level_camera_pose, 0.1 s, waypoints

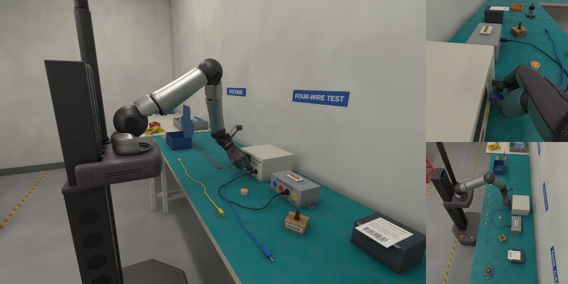R 182 399 961, 56 82 12, 22 0 -98, 0, tips 13 42 122, 15 61 126, 7 45 63, -11 43 56, -22 41 51. Base. Camera 444, 0 27 96, 100 -1 0
R546600490556582512522500402000t500500500i500500500m500500500r500500500l500500500 B500500500

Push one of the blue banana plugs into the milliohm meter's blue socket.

R547600492557581514523500403000t507529484i509458476r501499501
